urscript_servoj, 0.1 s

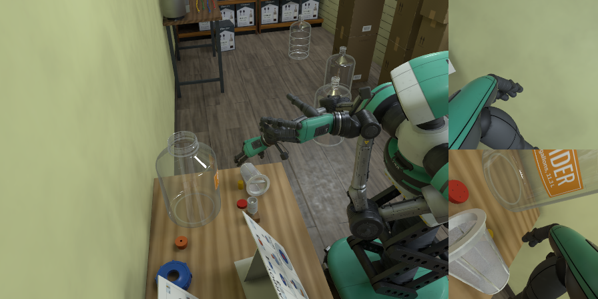R joints 36 60 -28 113 26 -75 19, 558 -366 806, 7 -45 -89, 99 14 1, 96, tips 15 -10 124, 24 104 125, 7 104 125, -10 40 66, -21 39 59. L joints 69 -14 -14 120 -7 -84 106, 567 30 1302, 64 -75 16, -77 -63 13, 96, tips 15 12 123, 21 -106 124, 4 -106 125, -13 -107 122, -28 -104 102. Torso joints 170. Base. Camera 797 738 1763, -9 -78 -62, -98 17 -7
servoj([0.6302, 1.0526, -0.4863, 1.9794, 0.4587, -1.3038, 0.3356]) # right
rq_move(0) # right
set_thumb([0.015, -0.010, 0.124]) # right
set_index([0.024, 0.104, 0.125]) # right
set_middle([0.007, 0.104, 0.125]) # right
set_ring([-0.010, 0.040, 0.066]) # right
set_little([-0.021, 0.039, 0.059]) # right
servoj([1.1969, -0.2379, -0.2453, 2.0895, -0.1150, -1.4647, 1.8518]) # left
rq_move(0) # left
set_thumb([0.015, 0.012, 0.123]) # left
set_index([0.021, -0.106, 0.124]) # left
set_middle([0.004, -0.106, 0.125]) # left
set_ring([-0.013, -0.107, 0.122]) # left
set_little([-0.028, -0.104, 0.102]) # left
set_torso([0.170])
set_base([0.000, 0.000, 0.0000])

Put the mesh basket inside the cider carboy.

servoj([0.5986, 1.0535, -0.4915, 1.9511, 0.4385, -1.2544, 0.3424]) # right
rq_move(22) # right
set_thumb([0.015, -0.003, 0.125]) # right
set_index([0.024, 0.101, 0.125]) # right
set_middle([0.007, 0.101, 0.125]) # right
